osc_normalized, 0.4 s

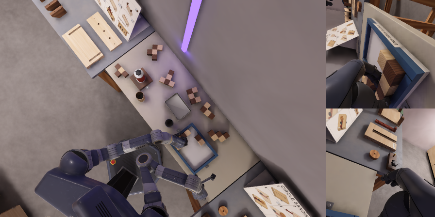R 279 -383 163, 16 4 -99, -49 -86 -12, 96, tips 15 -12 123, 21 106 124, 4 106 125, -13 107 122, -28 104 102. L 452 -154 42, 63 -15 -76, 31 95 7, 28, tips 15 -25 124, 23 -68 125, 6 -68 125, -10 -43 56, -22 -42 51. Base. Camera 424 -21 1457, 8 5 -100, 57 -82 0

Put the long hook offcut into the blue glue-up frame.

[0.000, 0.000, 0.000, 0.000, 0.000, 0.000, -1.00, 0.000, 0.000, 0.000, 0.000, 0.000, 0.000, 0.000, 0.000, 0.000, 0.000, 0.000, 0.000, 0.000, 0.000, 0.000, -0.001, 0.002, -0.001, 0.000, 0.000, 0.000, 0.38, -0.013, 0.158, 0.044, 0.009, -0.087, 0.021, 0.001, -0.079, 0.026, 0.000, 0.000, 0.000, 0.000, 0.000, 0.000, 0.000, 0.000, 0.000]
